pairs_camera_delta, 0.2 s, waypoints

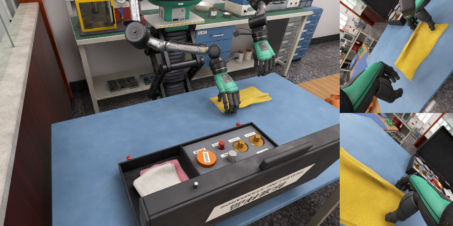R 241 -35 917, 1 81 58, 45 51 -73, 79, tips 15 -3 124, 21 91 126, 4 91 126, -13 92 122, -28 93 108. L 417 -196 1030, 15 70 70, -14 -69 71, 24, tips 15 -27 124, 21 -67 126, 4 -66 125, -13 -67 122, -28 -68 109. Base. Camera 546, 1 -79 -61

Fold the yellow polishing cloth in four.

R: position x=+0 y=+1 z=+0 rotation rx=-0.2 ry=+0.1 rz=-0.1 grip=-8 thumb thumb_x=+0 thumb_y=+6 thumb_z=+1 index index_x=+0 index_y=-1 index_z=+0 middle middle_x=+0 middle_y=-2 middle_z=+0 ring ring_x=+0 ring_y=-4 ring_z=+0 little little_x=+0 little_y=-2 little_z=+1 | L: position x=+0 y=+0 z=+0 grip=+1 thumb thumb_x=+0 thumb_y=+0 thumb_z=+0 index index_x=+0 index_y=+1 index_z=-1 middle middle_x=+0 middle_y=+0 middle_z=+0 ring ring_x=+0 ring_y=+0 ring_z=+0 little little_x=+0 little_y=+0 little_z=+0 | base forward=+0 left=+0 turn_left=+0.0
